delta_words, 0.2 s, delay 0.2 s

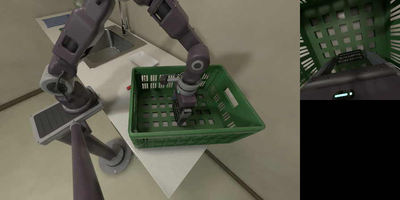R 124 421 246, 0 100 0, -6 0 100, 110. Camera 466, 0 81 58, 100 0 0

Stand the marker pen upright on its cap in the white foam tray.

R left 5 up 81 away 6 tipaway 0 close 40
